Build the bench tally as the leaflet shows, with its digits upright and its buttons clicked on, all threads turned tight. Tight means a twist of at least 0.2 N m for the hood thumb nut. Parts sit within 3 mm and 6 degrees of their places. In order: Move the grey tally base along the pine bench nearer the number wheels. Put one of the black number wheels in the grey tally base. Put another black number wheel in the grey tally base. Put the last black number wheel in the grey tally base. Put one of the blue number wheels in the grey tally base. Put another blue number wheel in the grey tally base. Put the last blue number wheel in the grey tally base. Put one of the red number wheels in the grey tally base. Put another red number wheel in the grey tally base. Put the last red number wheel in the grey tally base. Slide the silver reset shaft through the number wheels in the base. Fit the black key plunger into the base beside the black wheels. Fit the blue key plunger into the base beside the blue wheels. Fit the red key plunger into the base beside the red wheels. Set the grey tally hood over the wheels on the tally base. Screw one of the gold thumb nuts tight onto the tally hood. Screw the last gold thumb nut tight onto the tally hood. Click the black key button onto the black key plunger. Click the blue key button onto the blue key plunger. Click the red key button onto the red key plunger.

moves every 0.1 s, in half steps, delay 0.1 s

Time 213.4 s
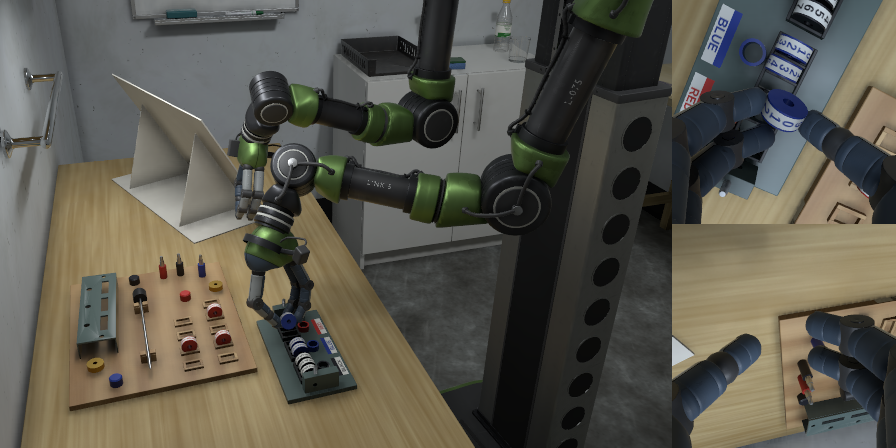C528 R450650544483595472537480409027t500477646i512521646m488522646e542615580 L476662473518596478424499435016t500517644i512482647m488488645e565611484

hold
hold
hold
L502510500500498500500
L502518498
L501526496500496502500
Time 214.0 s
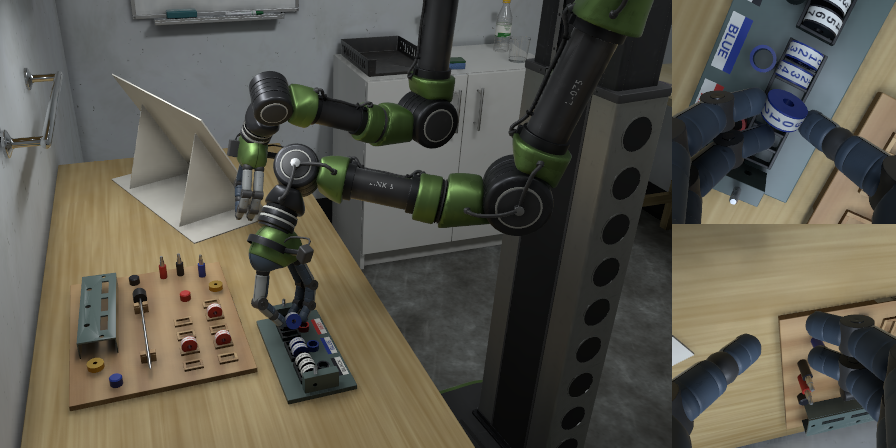C528 R450650544483595472537480409027t500477646i512521646m488522646e542615580 L478663473519596478424500435016t500517644i512482647m488488645e566612484

L503526495
L503526495
L505524495502498502500
L503516495513500506500
L502506498526500510500
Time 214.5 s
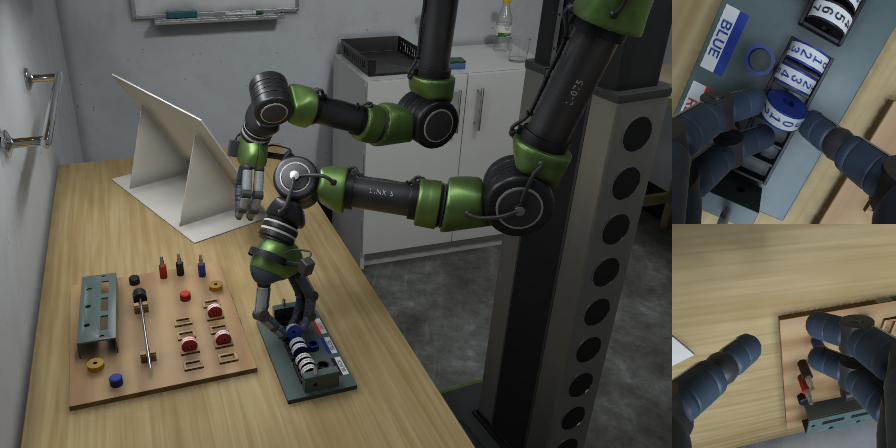C528 R450650544483595472537480409027t500477646i512521646m488522646e542615580 L478668472518596479425500433016t500517644i512482647m488488645e567612484

L504498497539500514500
L503496493545500515500
L505496491547500517500
L504496489547500519500
L507500491547500519500
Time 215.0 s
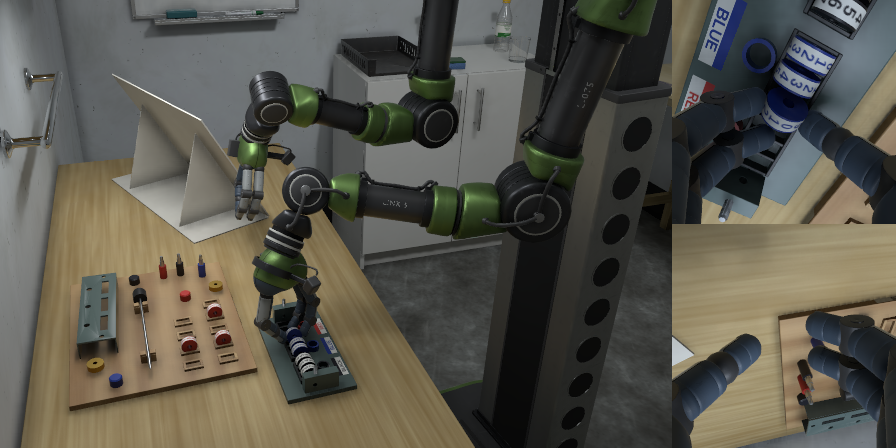C528 R450650544483595472537480409027t500477646i512521646m488522646e542615580 L478669472509599505425511435016t500517644i512482647m488488645e573613480

L505502491545500515500t500495499i500510497
L505502493532500511500
L503502495
hold
hold
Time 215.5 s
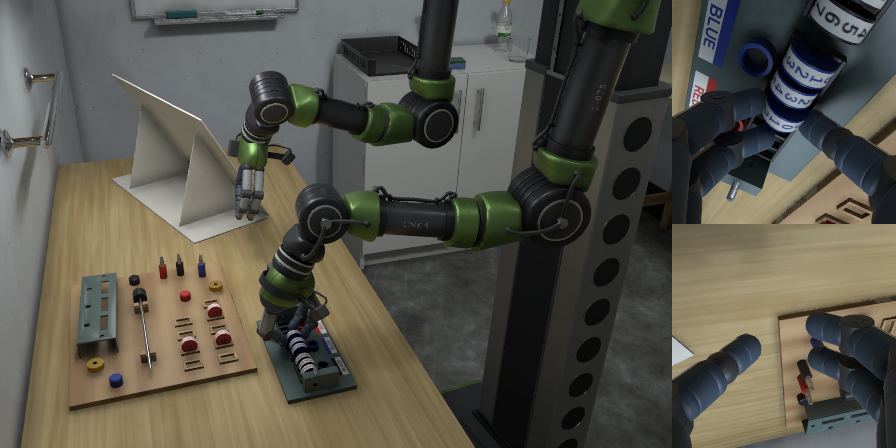C528 R450650544483595472537480409027t500477646i512521646m488522646e542615580 L479669471501596529424519438016t500518645i512482647m488488645e577614479

hold
hold
R500494476502486500500
R496490448504470501500 L502502502t500495499i500508498m500501500
R490486410510450502500 Lt500498500i500503499
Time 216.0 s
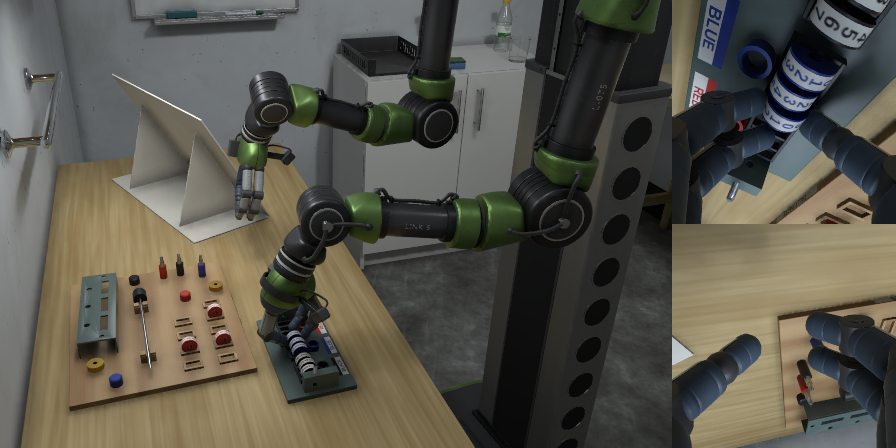C528 R450650543484595472541481411027t500477646i512521646m488522646e541615579 L479669471501596529424519438016t500518645i512482647m488488645e577614479

R486486383513436504500 Lt500501500i500499500m500499500
R485490363515426504500 L502502500t500502500i500498500m500497500
R483494355515420504500 L502500500t500503500i500498500m500496500
R485502353517418503500 L502496500
R485512355517416503500 L502488500
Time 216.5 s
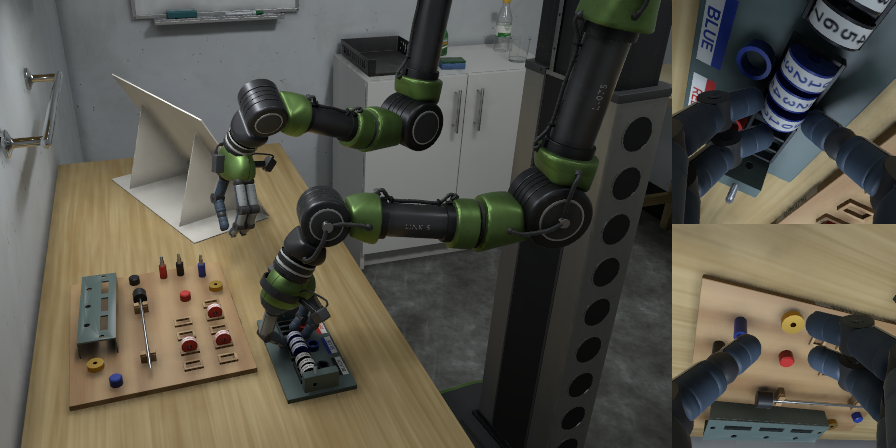C528 R447648518494597477577489437027t500477646i512521646m488522646e529613570 L479669471501596529424519438021t500520645i512479647m488486645e577614479

R486534360517414503500 L504468499500498500500
R488552370515416504500 L510446496498492500500m500498501
R489562392513426504500 L529420489493480497500m500497501
R493558418509442505500 L548400480489466496500i500501499m500496501
R497540452505462503500 L566388471485456494500
